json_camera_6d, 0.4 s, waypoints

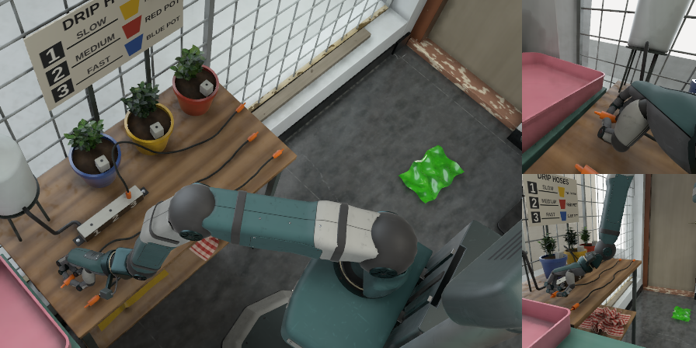R -471 262 1446, -56 64 52, -73 -68 6, 0, tips 18 34 106, 18 56 108, 5 37 70. Camera 1487, 12 -46 -88
{"arm": {"position": [-0.471, 0.262, 1.446], "rotation": [-0.395, 0.349, -0.850, -0.729, -0.682, 0.058], "gripper": 0.000, "thumb": [0.018, 0.034, 0.106], "index": [0.018, 0.056, 0.108], "middle": [0.005, 0.037, 0.070]}}

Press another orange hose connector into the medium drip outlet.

{"arm": {"position": [-0.482, 0.211, 1.413], "rotation": [-0.212, 0.679, -0.703, -0.681, -0.619, -0.392], "gripper": 0.000, "thumb": [0.021, 0.058, 0.091], "index": [0.024, 0.034, 0.091], "middle": [0.005, 0.037, 0.071]}}
